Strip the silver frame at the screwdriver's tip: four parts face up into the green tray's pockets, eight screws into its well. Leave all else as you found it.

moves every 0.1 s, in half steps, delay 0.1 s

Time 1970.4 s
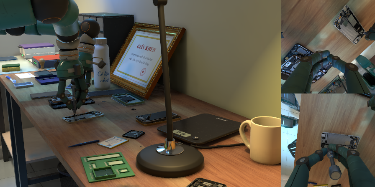C514 R442585548500600500569500572003t500491645i512509646m488513645e446503477 L442583586480595477467471410000t500506645i512496646m488497646e382523619

R499504496498416500500
R499504496500402500500
R499504496500396500500e501504494
R501504496500394500500
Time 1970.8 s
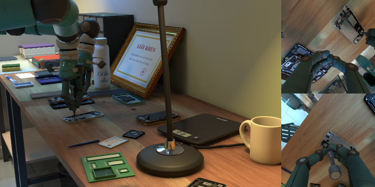C514 R442585548500600500510500599003t500491645i512509646m488513645e447504476 L442583586480595477467471410000t500506645i512496646m488497646e382523619

R502504498498394500500
R502504498498396500500e501504496
R502504498500396500500
R504504497500402500500
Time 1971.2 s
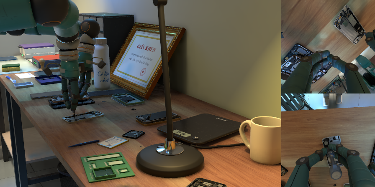C514 R442585547500600500438500579003t500491645i512509646m488513645e447505476 L442583586480595477467471410000t500506645i512496646m488497646e382523619

R502504498498436500500
hold
R500504500500496500500
hold
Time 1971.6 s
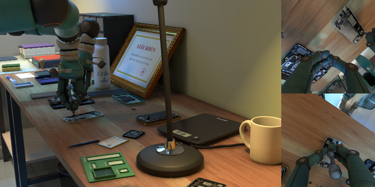C514 R443585547500600500414500551003t500491645i512509646m488513645e447506476 L442583586480595477467471410000t500506645i512496646m488497646e382523619

hold
hold
hold
hold
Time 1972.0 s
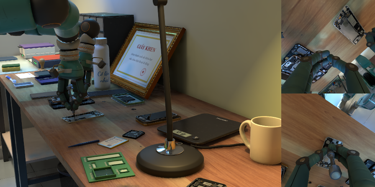C514 R443585547500600500414500550003t500491645i512509646m488513645e447506475 L442583586480595477467471410000t500506645i512496646m488497646e382523619

hold
hold
Rt500520489i500489495m500478490
hold
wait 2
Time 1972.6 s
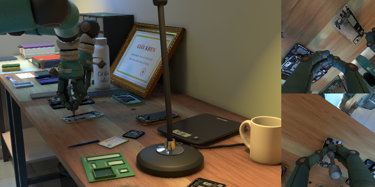C514 R443585547500600500414500550003t500491645i512509646m488513645e447506475 L442583586480595477467471410000t500506645i512496646m488497646e382523619

R502504500500476500500e499494504
R502504500498450500500
R502504500498430500500
R502504500500420500500
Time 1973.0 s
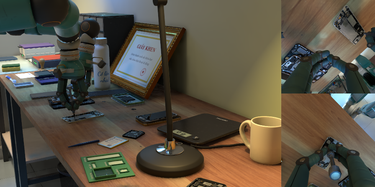C514 R443585547500600500402500521003t500491645i512509646m488513645e447505476 L442583586480595477467471410000t500506645i512496646m488497646e382523619

R504504499500414500500
R504504499498414500500e500504502
R502504502498414500500
R502504502500414500500
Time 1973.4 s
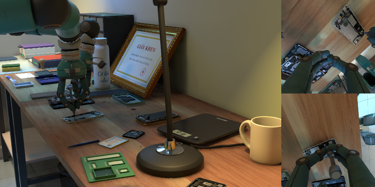C514 R444585548500600500408500460003t500491645i512509646m488513645e447506476 L442583586480595477467471410000t500506645i512496646m488497646e382523619

R502504502500414500500e500502500
R502504502498414500500
R501504504498414500500
R500504502500420500500
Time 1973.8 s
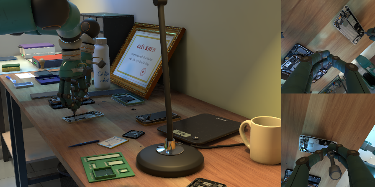C514 R444585548500600500450500414003t500491645i512509646m488513645e447507476 L442583586480595477467471410000t500506645i512496646m488497646e382523619

R500504502500448500500
R500504500e500496500
hold
hold
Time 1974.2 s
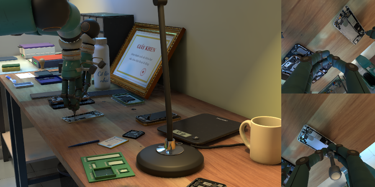C514 R444585549500600500471500404003t500491645i512509646m488513645e447507476 L442583586480595477467471410000t500506645i512496646m488497646e382523619

hold
hold
hold
hold
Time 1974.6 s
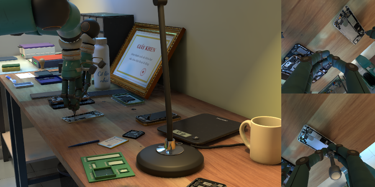C514 R444585549500600500471500404003t500491645i512509646m488513645e447507476 L442583586480595477467471410000t500506645i512496646m488497646e382523619

hold
hold
hold
hold
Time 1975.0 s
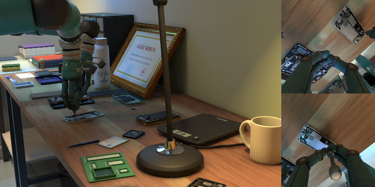C514 R444585549500600500471500404003t500491645i512509646m488513645e447507476 L442583586480595477467471410000t500506645i512496646m488497646e382523619

hold
hold
R500502500
R500500500
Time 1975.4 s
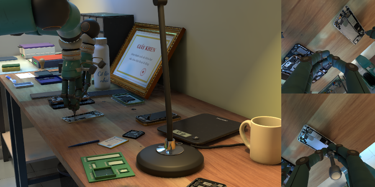C514 R444585549500600500471500404003t500491645i512509646m488513645e447507476 L442583586480595477467471410000t500506645i512496646m488497646e382523619

R500498500
R500498498500500500500t500518491i500491497m500479491
R500494500t500514494i500495498m500483493
R500492500
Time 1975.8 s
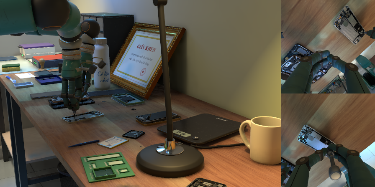C514 R444584548500600500471500404003t500491645i512509646m488513646e447507476 L443583586480595477467471410000t500506645i512496646m488497646e382523619

R500488500
R500488500500508500500
R500492500500542500500
R500496498500580500500e499494496
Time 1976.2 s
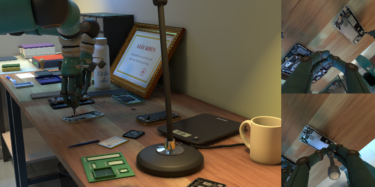C514 R444582548500600500459500409004t500490645i512509646m488513646e447506476 L443583586480595477467471410000t500506645i512496646m488497646e382523619

R499500496500600500500
R499500496500602500500t500517491i500492496m500481491e499492496
R497500496500604500500t500519490i500491496m500479490
R498498498500604500500t500521488i500489495m500478489e498490502
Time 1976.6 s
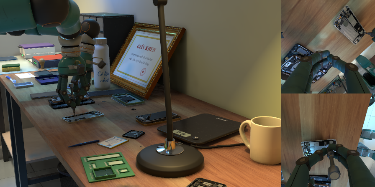C514 R444582548500600500412500452004t500490645i512509646m488513646e447505476 L442583586480595477467471410000t500506645i512496646m488497646e382523619

R498500498500604500500
R498500498500604500500t500520489
R496502499500604500500e500496498
R496500501500602500500
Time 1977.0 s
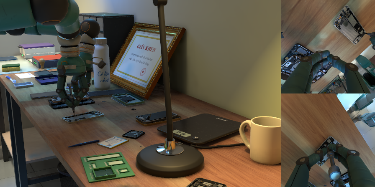C514 R443582547500600500406500535003t500491645i512509646m488513646e447504476 L443583586480595477467471410000t500506645i512496646m488497646e382523619

R496500501500604500500e498490502
R498500500500604500500
R498498502502604500500
R496500503502604500500e499492504
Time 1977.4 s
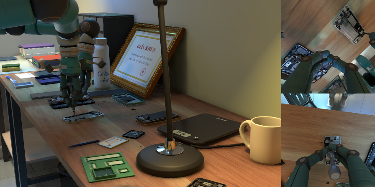C514 R442582547500600500448500586003t500491645i512509646m488513646e446502476 L443583586480595477467471410000t500506645i512496646m488497646e382523619

R496500503500604500500
R498500502500596500500
R500498502500560500500
R500500502500522500500
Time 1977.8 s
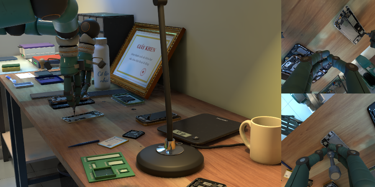C514 R442582548500600500517500599003t500491645i512509646m488513646e446501477 L443583586480595477467471410000t500506645i512496646m488497646e382523619

Rt500518491i500491496m500479490
Rt500514494i500495498m500482493
hold
Rt500514493m500482492
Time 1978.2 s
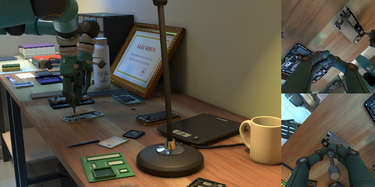C514 R442582548500600500521500598004t500490645i512509646m488513646e446501477 L443583586480595477467471410000t500506645i512496646m488497646e382523619

hold
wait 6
R498500500500544500500e498492502
R498500502500588500500
R501498504500604500500t500515492i500494497
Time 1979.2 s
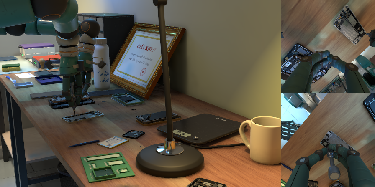C514 R442582548500600500532500595004t500490645i512509646m488513646e446501477 L443583586480595477467471410000t500506645i512496646m488497646e382523619

R501500504500604500500t500518491i500492497m500480491e497490509
R503500504502604500500t500520490i500490496m500478490
R503498504502606500500t500521489i500489495m500478489
R504500501500606500500e498494502
